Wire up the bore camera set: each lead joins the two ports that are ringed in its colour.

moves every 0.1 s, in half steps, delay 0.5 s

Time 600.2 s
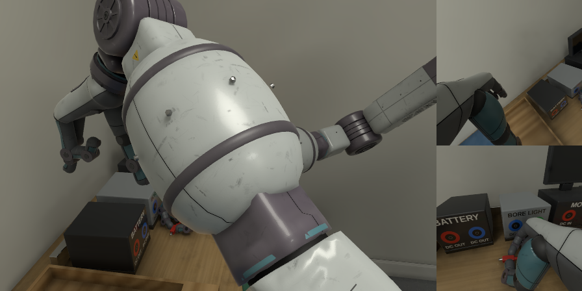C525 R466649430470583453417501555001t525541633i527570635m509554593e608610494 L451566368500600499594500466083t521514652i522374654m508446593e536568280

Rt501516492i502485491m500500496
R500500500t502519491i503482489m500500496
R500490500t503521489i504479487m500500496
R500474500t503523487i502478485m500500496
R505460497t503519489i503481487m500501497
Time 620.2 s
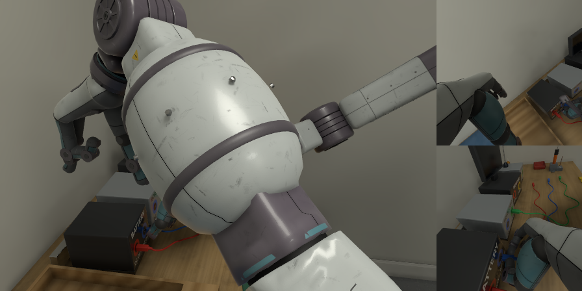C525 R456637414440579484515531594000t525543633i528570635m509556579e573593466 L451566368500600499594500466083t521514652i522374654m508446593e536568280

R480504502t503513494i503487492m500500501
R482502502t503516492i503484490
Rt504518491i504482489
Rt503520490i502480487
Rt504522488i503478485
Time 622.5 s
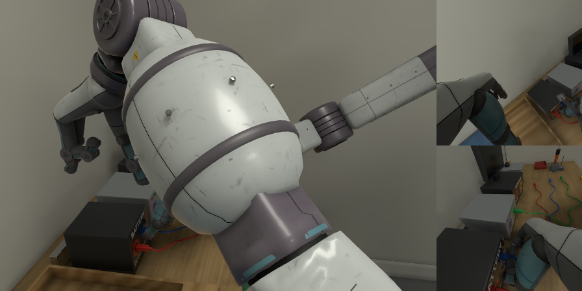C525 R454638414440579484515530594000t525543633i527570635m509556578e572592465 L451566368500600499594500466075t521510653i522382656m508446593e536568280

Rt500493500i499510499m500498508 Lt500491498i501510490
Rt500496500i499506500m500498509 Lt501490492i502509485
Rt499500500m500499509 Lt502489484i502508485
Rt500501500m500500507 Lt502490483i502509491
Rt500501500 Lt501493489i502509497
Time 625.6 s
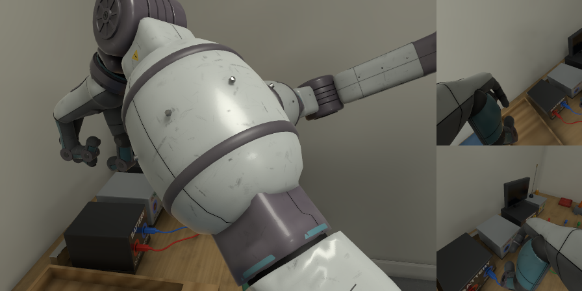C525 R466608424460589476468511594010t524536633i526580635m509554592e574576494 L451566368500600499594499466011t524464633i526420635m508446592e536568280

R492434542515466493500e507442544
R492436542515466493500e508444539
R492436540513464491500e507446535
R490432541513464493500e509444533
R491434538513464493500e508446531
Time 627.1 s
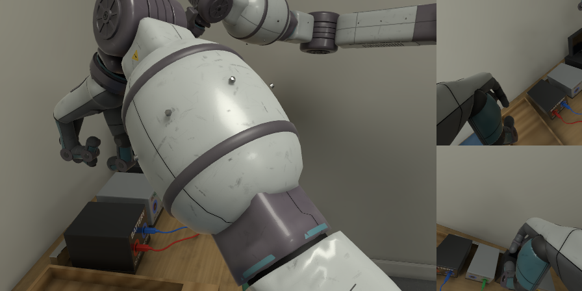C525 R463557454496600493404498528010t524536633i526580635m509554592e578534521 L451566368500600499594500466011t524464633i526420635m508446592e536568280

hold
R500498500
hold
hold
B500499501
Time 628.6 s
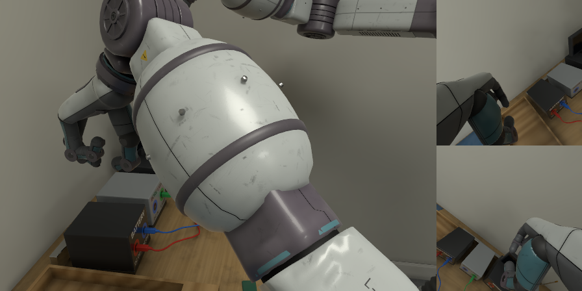C525 R464544459501600500400501506010t524536633i526580635m509554592e577525524 L454566369500600499595500469011t524464633i526420635m508446592e541568283

B498468520
B498466521
B499464522
B498462523
B498461524
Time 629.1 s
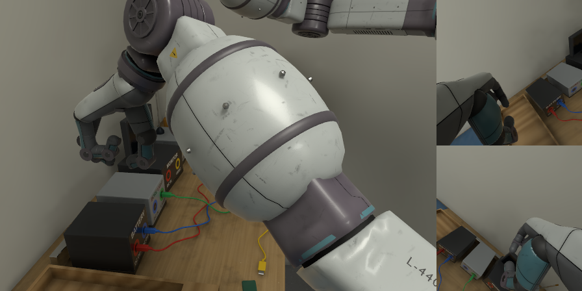C525 R465544460501600500400501500010t524536633i526580635m509554592e574525532 L461566370500600500597500475011t524464633i526420635m508446592e552568289

B498460525
B499460526
B499459526
B498459526
B498458526
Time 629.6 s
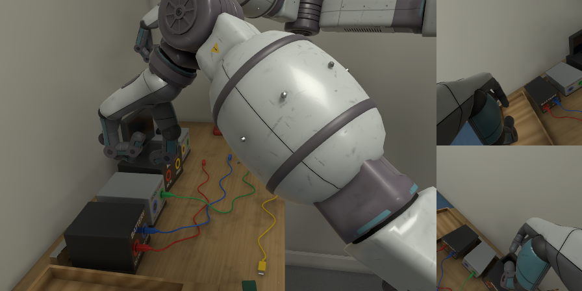C525 R466544462501600500400501492010t524536633i526580635m509554592e569525543 L469566372500600500598500482011t524464633i526420635m508446592e567568299

B498459525
B498459525
B498460525
B498461524
B499463523
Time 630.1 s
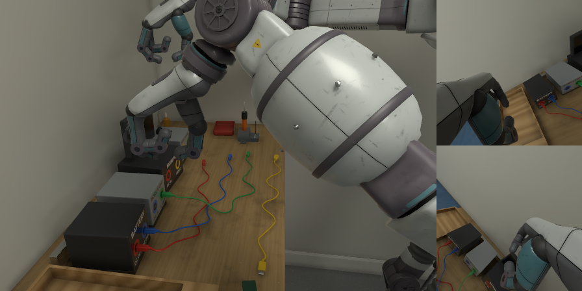C525 R467544465501600500402501482010t524536633i526580635m509554592e562526555 L480566375500600500600500493011t524464633i526420635m508446592e583568312

B499465522
B499467521
B498469520
B498471518
B498473517
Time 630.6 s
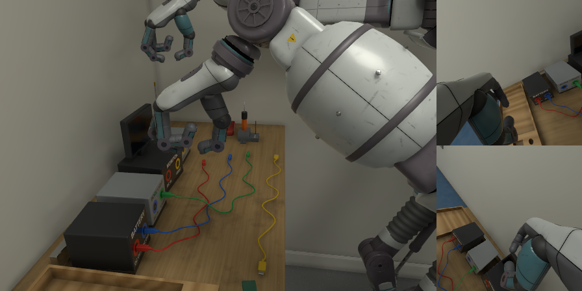C525 R469544468501600500404501474010t524536633i526580635m509554592e555525566 L488566380500600499600500501011t524464633i526420635m508446592e597568325

B499475515
B499478514
B499481511
B499485509
B499488508
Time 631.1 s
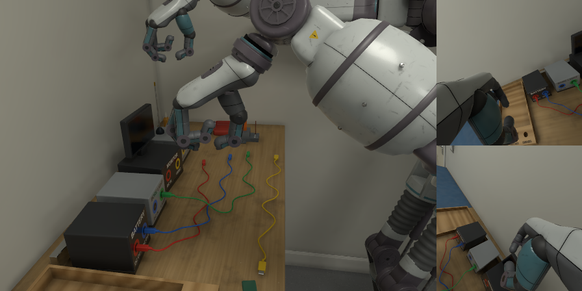C525 R469544470501600500406501467010t524536633i526580635m509554592e548525573 L495566383500600500600500508011t524464633i526420635m508446592e607568337

B499491506
B500494504
hold
hold
hold
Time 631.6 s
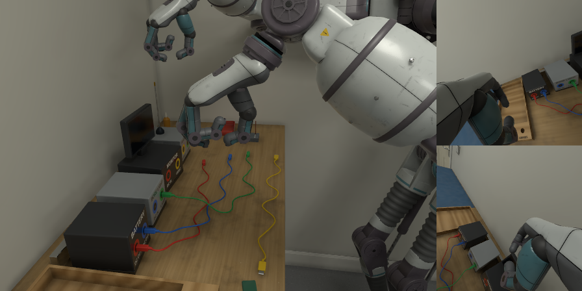C525 R469544471501600500407501464010t524536633i526580635m509554592e544525578 L498566385500600499599500512011t524464633i526420635m508446592e613568343

hold
hold
hold
hold
hold
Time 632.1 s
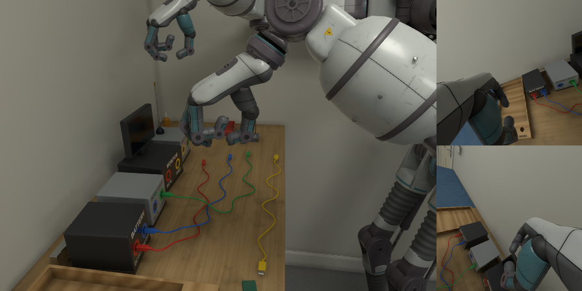C525 R469544471501600500407501463010t524536633i526580635m509554592e544526579 L499566385501600500599499512011t524464633i526420635m508446592e614568345

hold
hold
hold
L498514522506500502500
L495530548510500501500
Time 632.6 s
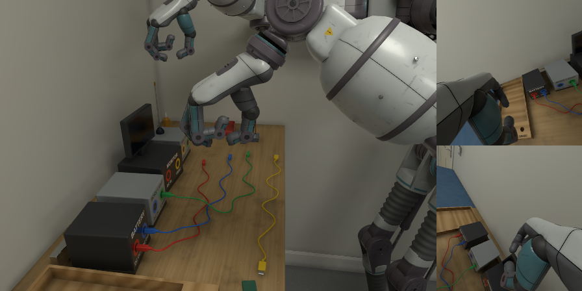C525 R469544471501600500407501463010t524536633i526580635m509554592e544525579 L499566386501600499599500512011t524464633i526420635m508446592e614568345

L494546575515502500500
L493548589516502502500
L492554597516500502500
L492554599514500502500
L492552599514502502500
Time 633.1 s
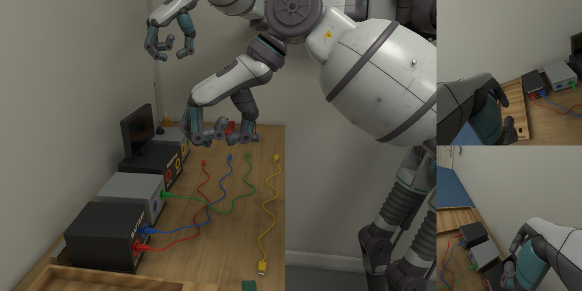C525 R470544471501600500407501463010t524536633i526580635m509554592e544525578 L498569390500600503599500512011t524464633i526419635m508446592e613571346

L492552599514502502500
L492554599512500501500
L492552599512500501500
L492552599512500501500
L492552599512500501500
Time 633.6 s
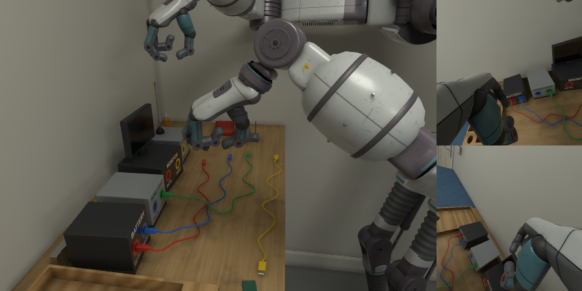C525 R469544471501600500407501463010t524536633i526580635m509554592e544525578 L496583418499598518599499511011t524464633i526419635m508446592e610583357

L492554599512502503500e492540552
L494554600512502503500e494538552
L492552599512500501500
L492552599512500501500
L492556599512500501500
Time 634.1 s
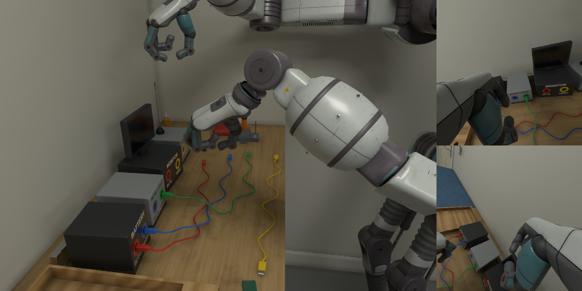C525 R469544471501600501407501463010t524536633i526580635m509554592e544525578 L494597444498596528599499510011t524464633i526419635m508446592e606595371

L492556597512500503500
L493556595512500503500
L493556594512500503500
L493552589512500501500
L494552583512500501500e504526553
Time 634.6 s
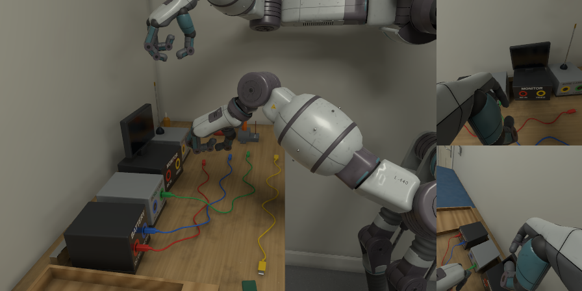C525 R469544471501600501407501463010t524536633i526580635m509554592e544525578 L492609468498593537600498510011t524464633i526419635m508446592e604605386

L494552577512500503500
L495556573512500503500
L496560567512500503500e509518538
L496560561512500503500e500504515
L496550545510500503500e498500508
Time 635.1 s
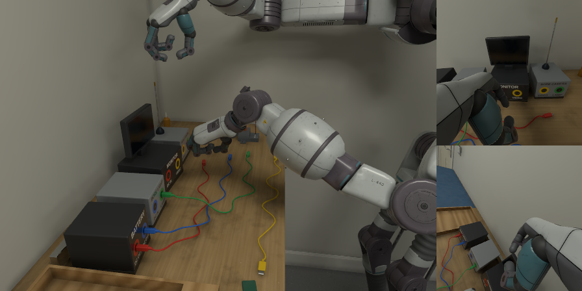C525 R469544471501600500407501463010t524536633i526580635m509554592e544525578 L490624494497588547600499509011t524464633i526419635m508446592e605613402

L496538530508500502500
L498520516
L501508504502500501500
hold
L501500498
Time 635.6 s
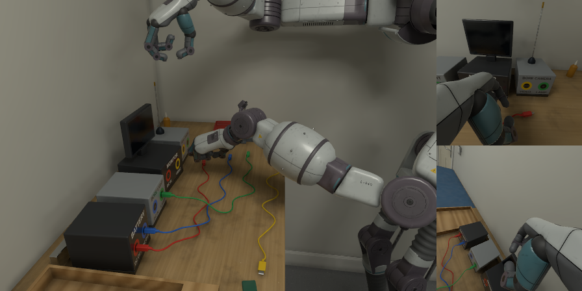C525 R469544471501600500407501463010t524536633i526580635m509554592e544525579 L489638510496583555600499508011t524464633i526419635m508446592e606617410

L498500501
L490506520
L483510539
L481516549
L482518545500498500500
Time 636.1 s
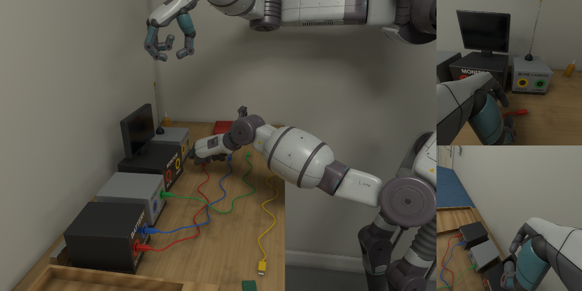C525 R469544471501600500407501463010t524536633i526580635m509554592e544525578 L488640511496582556600500508011t524464633i526419635m508446592e606617412

L488524530
L494528515
L497530503
L500528500
L500518500
